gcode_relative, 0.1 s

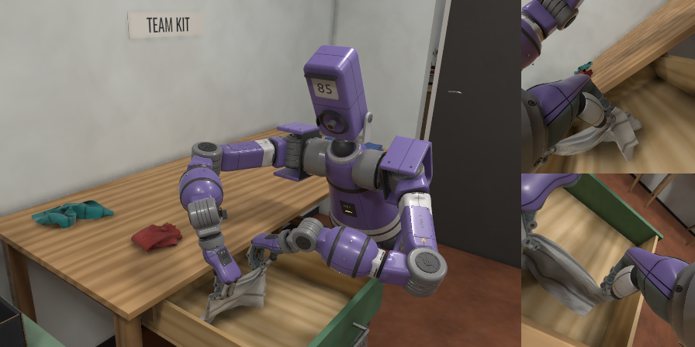R 577 -101 786, 0 -31 -95, 1 95 -31, 0, tips 13 40 125, 22 49 125, 5 50 126, -13 47 122. L 401 -99 785, 0 -31 -95, 1 95 -31, 0, tips 16 -38 125, 21 -50 125, 4 -49 126, -13 -48 121. Base. Camera 1343 557 1491, -77 -54 -35, -58 81 3

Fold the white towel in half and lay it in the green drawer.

T1 G91 G1 X0.0 Y-2.9 Z3.9 A0.0 B0.0 C0.0 S0.6
T2 G91 G1 X0.2 Y-3.0 Z3.8 A0.3 B0.6 C0.0 S0.0
